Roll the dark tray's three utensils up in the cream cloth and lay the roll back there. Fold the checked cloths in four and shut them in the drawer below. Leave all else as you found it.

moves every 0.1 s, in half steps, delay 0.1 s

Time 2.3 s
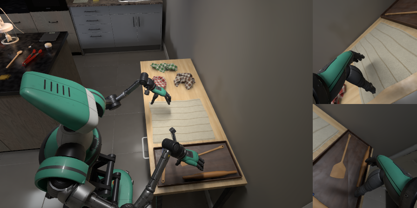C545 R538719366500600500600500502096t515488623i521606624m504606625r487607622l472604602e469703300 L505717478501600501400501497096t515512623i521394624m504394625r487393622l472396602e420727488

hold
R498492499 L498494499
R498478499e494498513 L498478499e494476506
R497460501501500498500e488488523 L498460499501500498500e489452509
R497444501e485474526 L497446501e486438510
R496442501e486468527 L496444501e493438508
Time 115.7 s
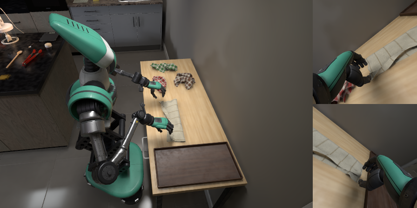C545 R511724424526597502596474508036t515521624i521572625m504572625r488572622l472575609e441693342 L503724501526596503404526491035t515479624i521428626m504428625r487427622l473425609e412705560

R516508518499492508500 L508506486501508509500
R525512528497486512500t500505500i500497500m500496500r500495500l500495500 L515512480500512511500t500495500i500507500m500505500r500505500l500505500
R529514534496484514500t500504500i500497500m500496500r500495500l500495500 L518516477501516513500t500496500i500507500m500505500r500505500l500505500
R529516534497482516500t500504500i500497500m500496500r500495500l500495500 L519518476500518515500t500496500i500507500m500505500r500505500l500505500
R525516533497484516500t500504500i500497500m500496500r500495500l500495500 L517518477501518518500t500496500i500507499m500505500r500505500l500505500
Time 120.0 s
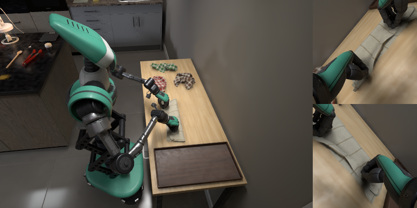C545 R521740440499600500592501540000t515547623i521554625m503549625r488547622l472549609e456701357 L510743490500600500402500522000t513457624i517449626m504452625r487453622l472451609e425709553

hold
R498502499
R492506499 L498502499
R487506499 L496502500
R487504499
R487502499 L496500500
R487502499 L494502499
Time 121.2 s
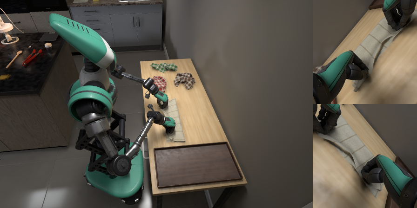C545 R516742440499600500592501540000t515547623i521555626m503549625r488547622l472549609e453701355 L508743491500600500402500522000t513457624i517449626m504452625r487453622l472451609e424709554

R485502500 L490502498
R485504500 L489502500
R485502500 L489502500
R486502498 L489500500
R486502498 L489502500
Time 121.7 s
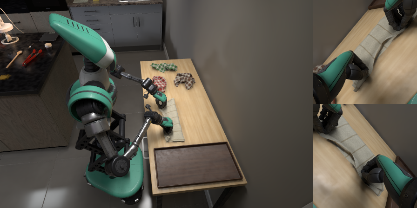C545 R512742440500600500592500540000t515548623i521555626m503549625r488547622l472549609e451701354 L506743490500600500402500522000t513457624i517449626m504452625r487453622l472451609e422709555

R486502498 L489502500
R484502497 L487500499
R484502497 L487502499
R485502500 L487502499
R485502500500500500500 L487500499
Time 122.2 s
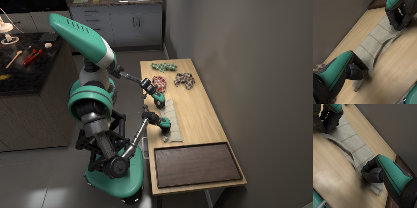C545 R508742439500600500592500540000t515548623i521555626m503549625r488547622l472549609e449701352 L503743490500600500402500522000t513457624i517449626m504452625r487453622l472451609e420708555

R485502500 L485502500
R486502498 L485502500
R484502497 L483500499
R487502499 L487500499
R494502499
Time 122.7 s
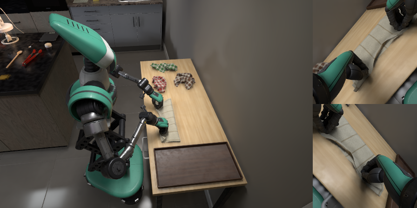C545 R505743439500600500592500540000t515548623i521555626m503549625r488547622l472549609e447701351 L500743490500600500402500522000t513457624i517449626m504452625r487453622l472451609e418708556

R498502499
hold
hold
hold
R500490500500502500500t502510496i499493498m500501500r499505502l498505501 L499490502t504485493i503512495m500502498r500496500l499497501
R500478500500504500500t500482504i500516503m498523504r498523505l495521503 L499478502t502504499i503498500m500490501r499482502l497486503
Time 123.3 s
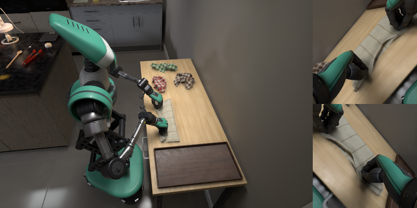C545 R504742439500600500592500540000t515548623i521555626m503549625r488547622l472549610e447700351 L499742490500600500402500522000t513457624i517449626m504451625r487453622l472451609e418708557

R504464502500506500500t499453504i501537502m499546503r497545504l496543498 L500464504t502523502i501476501m500473502r499467502l498473502
R505458504500506500500t498444501i501541500m498550500r498549499l500545494 L502458512t501530502i501466500m499464502r499468501l502467499
R509458510500510500500t501454497i500532497m502532498r501533497l504529493 L504454521t501529501i501471500m500475500r501482498
R511462520500514500500i499519495m502517496r503515497l503514494 L505458533t500517499m500487498r501492498
R517466536500514500500m502508498r503509497l503508496 L506458551i500496499r501496498l501495499
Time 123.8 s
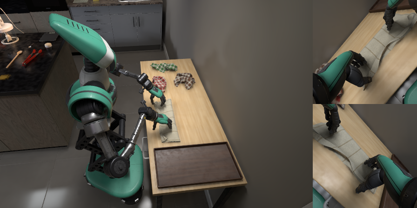C545 R505733440500600500594500534091t514494625i521599626m502600627r486600624l470597606e450701353 L499733493500600500402500522053t515486625i521418626m504418626r487419623l472416610e419706559

R521468546500514500500m501505499l502505497 L506460566
R525470552500516500500 L509464576
R526476555500516500500l500502499 L511468576
R526484550498514499500l500500501 L510474574
R524490541498514499500l500500501 L508478567
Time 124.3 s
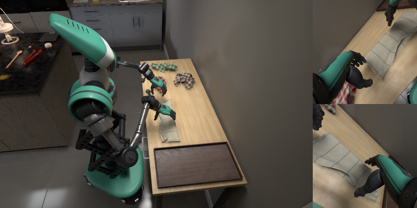C545 R511726453500600500598500520096t515488623i521602625m504607625r488607622l472604602e459707369 L501723510500600500402500522060t515491624i521416625m504415625r487415621l472413610e415694569

R521496533500512500500l499500500 L510482559
R520500528500508500500l500501499e520498535 L510486552
R519506526500506500500e517496527 L510490548
R517510521500508500500l500502499 L507492544
R513510516 L506496535
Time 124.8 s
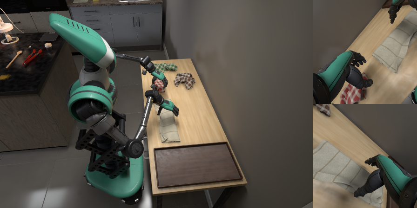C545 R516726460499600500599501512096t515488623i520602625m504607625r488607622l473602604e465707381 L503720523500600500402500522060t515491624i521416625m504415625r487415621l472413610e409683576

R509508510501504498500 L505498524
hold
R502502501 L501498503
hold
hold
hold
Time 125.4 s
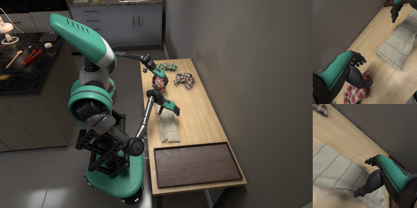C545 R518728463500600500600500509096t515488623i520602625m504607625r488607622l472604602e466707384 L504719529500600500402500522060t515491624i521416625m504415625r487415621l472413610e408680577

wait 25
R504502500t500507502i500497500m500495500r500495500l500497502
R508506501
R512512503m500495500r500495500l500497502
R514516504500502500500m500495500r500496500l500497502
R514516504i501504498
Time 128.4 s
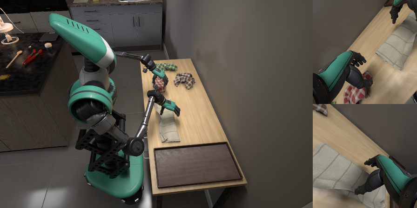C545 R520729463500600500600500509089t515494625i520595627m504602625r488602622l472601604e466707384 L504719529500600500402500522060t515491624i521416625m504415625r487415621l472413610e408680577

R509516504
R507516503t500504501i501506499m500499500
R506518502t500501500i500507498
R504518500500502500500i500503498
R502518501t500498499i500500499
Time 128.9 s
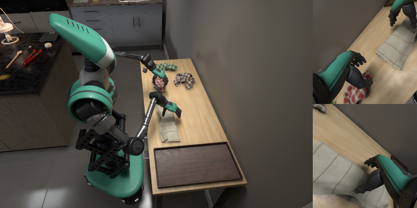C545 R522734464500600500600500508087t515497625i521599626m504598625r488599622l472599605e466708385 L504719529500600500402500522060t515491624i521416625m504415625r487415621l472413610e408680577

R500518500t500505501i500498501m500498500
R498518499t500499500i500499500m500501500
R498516499i500499500m500501500
R498512499i500499499m500501500
Ri500502498
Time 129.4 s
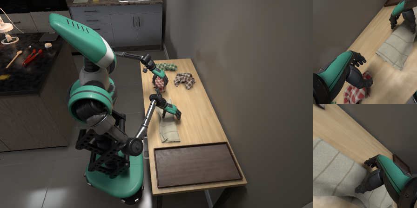C545 R522738464500600500600500507086t515497625i521596627m504598625r488599622l472599605e464709385 L504719529500600500402500522060t515491624i521416625m504415625r487415621l472413610e408680577

Ri500503498
Ri500503498
Ri500503498
Ri500503498
R497502501i500503498
R496504500i500503498
R495506502i501503498
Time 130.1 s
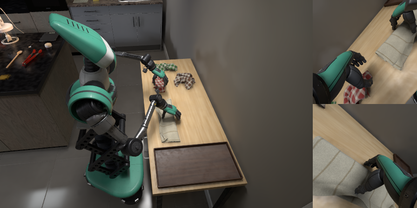C545 R522739464500600500600500507085t515495625i520592628m504598625r488599622l472599605e464709385 L504719529500600500402500522060t515491624i521416625m504415625r487415621l472413610e408680577

R496506500i501503498
R496506500i500503498
R494504499i500503498
R494504499i500503498
R494506499i501508497
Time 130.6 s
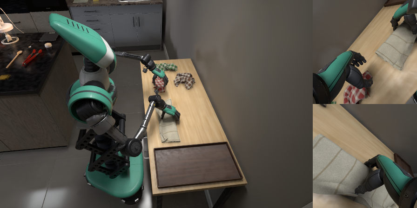C545 R521741464500600500600500507084t515495625i520591628m504598625r488599622l472599605e463710385 L504719529500600500402500522060t515491624i521416625m504415625r487415621l472413610e408680577

R496506500
R496506500i500508497
Ri500506498
Ri500505498
Ri500505498
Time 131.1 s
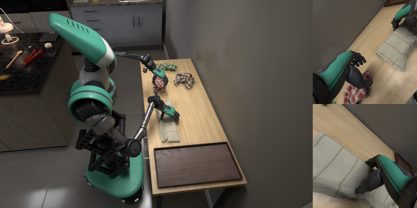C545 R520742464500600500600500507086t515495625i521595627m504598625r488599622l472599605e462711384 L504719529500600500402500522060t515491624i521416625m504415625r487415621l472413610e408680577

Ri500507498r500499500l500499501
Rt500508501i500504499m500497500r500497500l500498501
Rt500520502i500497501m500494500
Rt501532501i500489502m500491500l500499501
Rt501529499i500488502m500492500r499498500l500499501
Rt501521497i500491501m500493500r499497500l500498501
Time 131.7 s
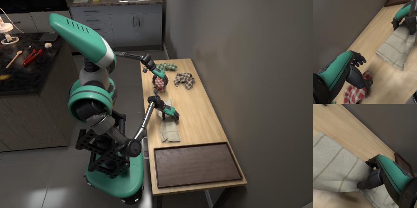C545 R520742464500600500600500507063t515513627i521591628m504591625r488596622l472596606e462710384 L504719529500600500402500522060t515491624i521416625m504415625r487415621l472413610e408680577

Rt501519496i500491500
Rt501518496i500490499m500496499r500497500l500498501
Rt502522492i500482495m500484498r500493500l500494502
Rr500488500l500488502
Ri500485496r500486500l500486501
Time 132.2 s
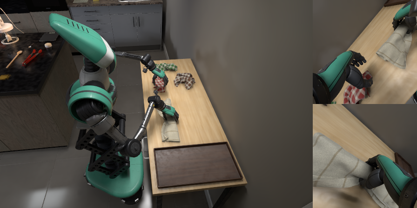C545 R520742464500600500600500507036t516529623i521579627m504581625r487590622l473591609e462711384 L504719529500600500402500522060t515491624i521416625m504415625r487415621l472413610e408680577

Rt501520492i500484496m500486498r500484500l500485500
Rr500486500l500488500
Rt500519493m500489498
Rt500518494i500487498m500492499r500494500l500493500
R500496500t500518494m500492499r500496500l500499500
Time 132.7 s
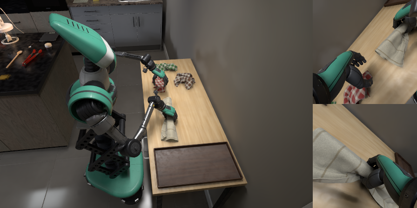C545 R520742464500600500600500507019t518536621i521571624m504568624r487570622l472574609e462711384 L504719529500600500402500522060t515491624i521416625m504415625r487415621l472413610e408680577

Ri500487497r500496500l501498500
Rt500520493i500486497m501492498r500496500
Rl500498500
Ri500486497l500499500
Rt501521492m500492498
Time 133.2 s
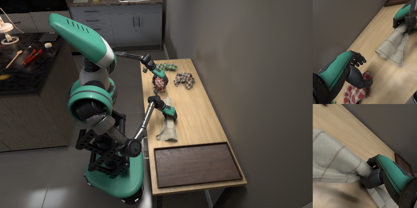C545 R520742464500600500600500507018t518535622i521570624m504566625r487568622l473575610e462710384 L504719529500600500402500522060t515491624i521416625m504415625r487415621l472413610e408680577

Rt500519493i500487497m500493498
Rt499505499i500496500m500502500r500505500l500505501
Rt498483503i500510501m500515501r501515500l500512500
Rt498471503i500518501m500518501r501521499l500514499
Rt498469501i500519500m500518500l501509499
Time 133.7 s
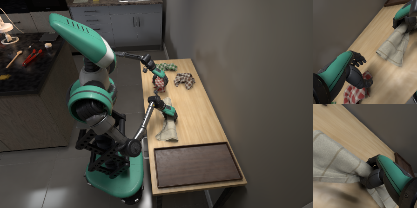C545 R520742464500600500600500507032t516528623i521575625m504574626r487577623l472583610e462710384 L504719529500600500402500522060t515491624i521416625m504415625r487415621l472413610e408680577

Rt499481500i500512500m500512499
Rt500493499i500503499l500502499
Ri500499500r500501500
Rt500501500l499502499
Rl499503499
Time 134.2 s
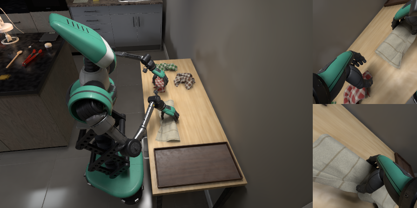C545 R520742464500600500600500507071t515504624i521590625m504590625r488589622l473588609e462710384 L504719529500600500402500522060t515491624i521416625m504415625r487415621l472413610e408680577

hold
hold
hold
hold
R500490500501500509500i500499500
R502480501498500519500
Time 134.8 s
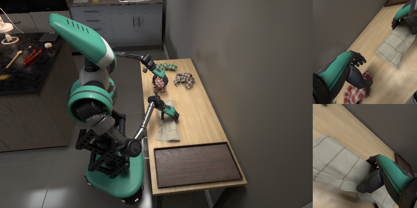C545 R520742464499600500600501507071t515504624i521590625m504590625r488589622l473589609e462710384 L504719529500600500402500522060t515491624i521416625m504415625r487415621l472413610e408680577

R504476502499500523500
R503478499499500523500
R500486500500500515500
R501492498
hold
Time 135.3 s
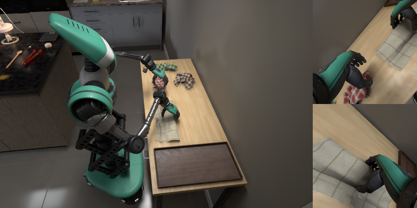C545 R519737464483598499598517507070t515504624i521589625m504590625r488589622l473589609e466709389 L504719529500600500402500522060t515491624i521416625m504415625r487415621l472413610e408680577

hold
hold
hold
R500502500
hold
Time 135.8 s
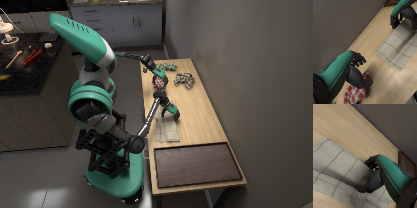C545 R520737464483598499598517507070t515504624i521589625m504590625r488589622l473589609e466708389 L504719529500600500402500522060t515491624i521416625m504415625r487415621l472413610e408680577

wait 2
R500500500
hold
R500502500501500494500
R498502499501500487500
R498504499499500482500e495502482
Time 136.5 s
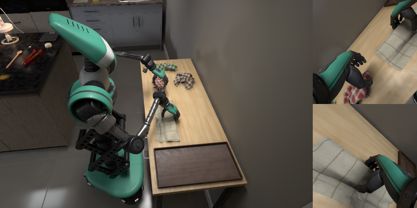C545 R520738464485599499599515507070t515504624i521589625m504590625r488589622l473589609e466709388 L504719529500600500402500522060t515491624i521416625m504415625r487415621l472413610e408680577

R498504499501500478500 Le498492504
R497506501501500477500
R498506499502500475500
R497508501501500477500
R498506499501500477500
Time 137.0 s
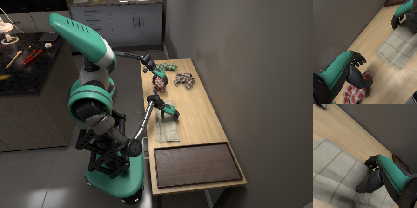C545 R520739464505600500600495507070t515504624i521589625m504590625r488589622l473589609e463710384 L504719529500600500402500522060t515491624i521416625m504415625r487415621l472413610e408679577

R498506499502500481500
R498504499501500487500
hold
R500502500499500497500
hold
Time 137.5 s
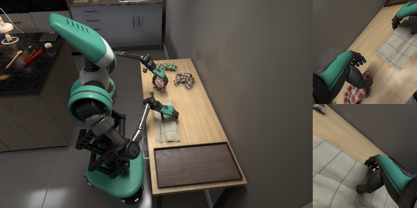C545 R520740464517599501598483507070t515504624i521589625m504590625r488589622l473589609e460711381 L504719529500600500402500522060t515491624i521416625m504415625r487415621l472413610e408679577

R500500500
Rt500503500i500497500m500498500r500498500l500499500
Rt500506500i500495500m500495500r500495500l500497500
R500500500i500495500l499497500
Rt500506500i500495500m500495500r500495500l499500499
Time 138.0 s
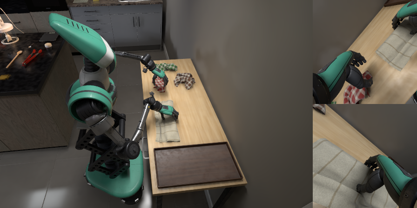C545 R520740464518598501598482507066t515506624i521586625m504588625r488588622l474586610e460711381 L504719529500600500402500522060t515491624i521416625m504415625r487415621l472413610e408679577

Rt500505500i500495500m500495500r500495500l499502499
Rt500505500i500495500m500495500r500495500l499503498
Rt500505500i500495500m500495500r500495500l499508498
Rt500501500i500495500m500495500r500495500
Rt500501500i500495500m500495500r500495500
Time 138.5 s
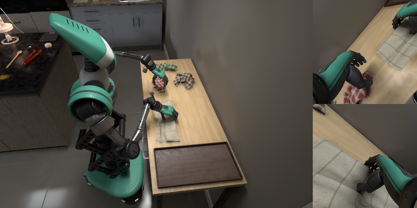C545 R520740464518598501598482507058t515509624i521582625m504582625r488581622l473586610e460711381 L504719529500600500402500522060t515491624i521416625m504415625r487415621l472413610e408679577

Ri500495500m500495500r500495500
Rt500502500i500495500m500495500r500495500
Rt500502500i500495500m500495500r500494500
Ri500495500m500494500
Rt499502501i500494500r500494499
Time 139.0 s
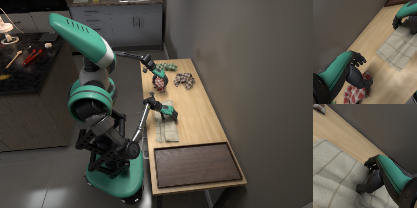C545 R521740464518598501598482507058t516505624i521578626m504578626r488576622l473590609e460711381 L504719529500600500402500522060t515491624i521416625m504415625r487415621l472413610e408679577

Rt499503500m500494499r500493499
Rt499503500i500494499m500494499
Rt499502500i500493499m500494499r500494500
Rm500494500r500494500
Rr500494499
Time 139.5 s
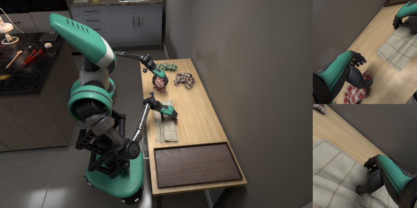C545 R521740464518598501598482507057t516501624i521574625m504573626r487572622l472590609e460711381 L504719529500600500402500522060t515491624i521416625m504415625r487415621l472413610e408679577

Rt499503501i500495500m501494500r500493499
Ri500495500m501493499r500493499
Rt499503500i500495500m500493499
Rt499502500i500494500m500493499r501493499
Ri500493499m500498499r501493499
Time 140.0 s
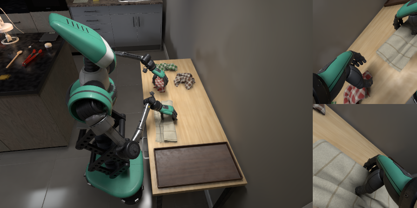C545 R521740464518598501598482507057t516498624i521571626m504570626r487568622l472590609e460711381 L504719529500600500402500522060t515491624i521416625m504415625r487415621l472413610e408679577

Ri500492500r501498499
Rt499507501i500495499m500496499r500497499
Rt499520501i500489497m500493498r500496498
Rt500533499i499483494m500490497r500495498l500499500
Rt501539498i499481494m501489496
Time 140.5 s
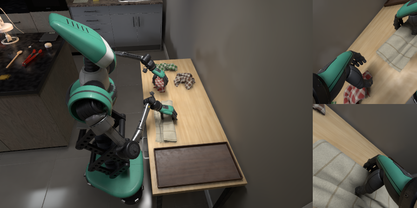C545 R521740464518598501598482507056t516497624i521569626m504568626r487566622l472590609e460711381 L504719529500600500402500522060t515491624i521416625m504415625r487415621l472413610e408679577

R498506499t501538497l500499500
Rt501531496i500483495m501491497l500498501
R501510498500500500500t501532495i500483495m500490497
Rt501531494i500481495m500488498
Rt501532493l500501500
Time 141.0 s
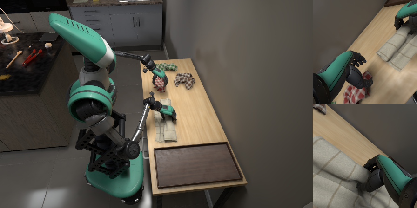C545 R520740464517599501598483508037t516510625i521562625m504562624r487563621l472588610e460711381 L504719529500600500402500522060t515491624i521416625m504415625r487415621l472413610e408679577

R503504499t501533493i499480494m500487497
Rt502531492i498481493m500487496r500498500
Rt502530492i498481493
R501506498t503529492i499483494m501490497
R501506498i501482494m502490497r500499500
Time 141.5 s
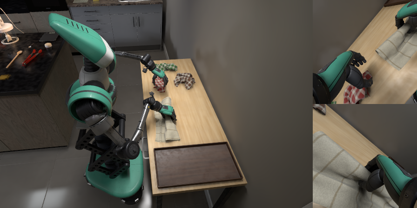C545 R520740464518598501598482508019t514519624i518554624m503553624r488561620l472588610e460711381 L504719529500600500402500522060t515491624i521416625m504415625r487415621l472413610e408679577

Rt504530492r500499500
R501508498i502481493m501489496
R500510500t503531491i497480492r500499500
Rm500488495r500498500
Ri497480492
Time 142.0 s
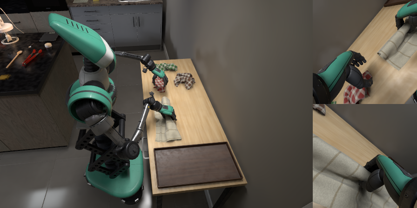C545 R520740464518598501598482507018t513519624i522552625m504552626r488560621l472588610e460711381 L504719529500600500402500522060t515491624i521416625m504415625r487415621l472413610e408679577

Rt505532491m501488495
R500512500r500498499
Rt506533491i497480491
Rm499488494
hold
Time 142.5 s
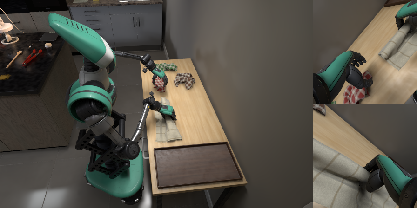C545 R520740464518598502598482507018t512518623i522552626m506551626r488559620l472588610e460711381 L504719529500600500402500522060t515491624i521416625m504415625r487415621l472413610e408679577

hold
R501508498498500504500r500499500
R501504498
R503498497500500504500
R503490497499500506500r500498500
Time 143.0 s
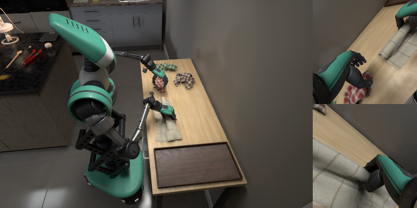C545 R520740464517599501598483508018t512518623i522552626m505551626r488559621l472588610e460711381 L504719529500600500402500522060t515491624i521416625m504415625r487415621l472413610e408679577

R503480497i497479491
R504472500498500504500
R504468500499498508500r500497499
R507464499500498511500t506534491m500488494
R509460495499496513500
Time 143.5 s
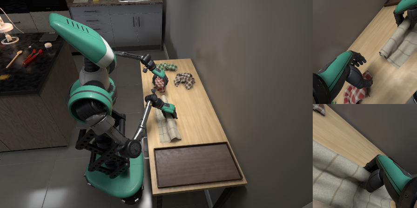C545 R521735464511599500599489508019t511518623i523554627m505550626r487558621l472588610e462710382 L504719529500600500402500522060t515491624i521416625m504415625r487415621l472413610e408679577

R511458494498494514500e529482504
R513454490497494516500
R514452487497494516500
R517446486498494514500
R517448486498494514500
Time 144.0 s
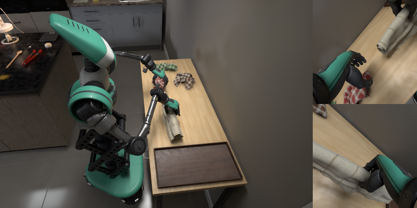C545 R524724461498600499599502513018t511518623i523554627m507550627r487558621l472588610e469705384 L504719529500600500402500522060t515491624i521416625m504415625r487415621l472413610e408679578

R514454488499496513500
R508466491501496509500
R504482495
hold
R500498500
